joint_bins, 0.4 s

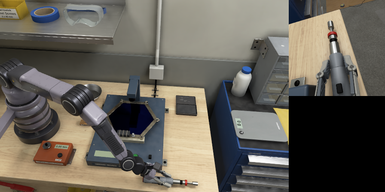R joints 25 80 67 128 25 33, 642 -225 30, 78 0 -62, 0 -100 0, 27. Camera 594 -647 887, -7 72 -69, 100 10 0

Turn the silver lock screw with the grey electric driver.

130 99 152 106 132 89 0
